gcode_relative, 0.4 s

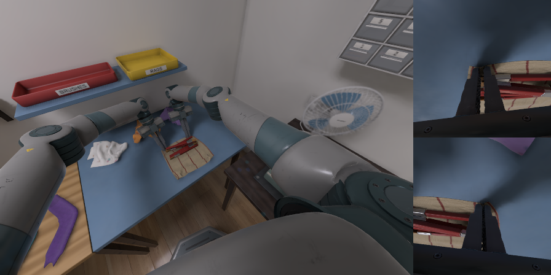R 688 -142 17, -43 -7 -90, 17 -99 0, 3. L 646 11 17, -40 -19 -90, 40 -92 2, 7. Base. Head -23 49. Camera 129 -30 649, 60 -25 -76, -38 -92 0

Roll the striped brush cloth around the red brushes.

T1 G91 G1 X-1.3 Y1.5 Z4.9 A0.9 B-3.8 C1.1 S4.4
T2 G91 G1 X1.2 Y-2.2 Z5.2 A1.4 B-3.1 C-1.4 S7.6
